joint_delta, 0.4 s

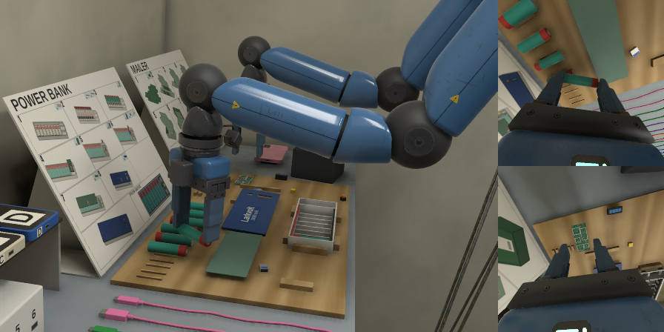R joints 5 23 82 0 -105 -92, 570 -258 83, 0 0 -100, -100 6 0, 46. L joints -1 23 80 0 -103 56, 573 206 68, 1 0 -100, -82 57 0, 64. Torso joints 733. Base. Camera 359 1089 435, 14 -95 -28, -98 -17 7

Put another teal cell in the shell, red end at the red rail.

L438410632498455069496 B500500500
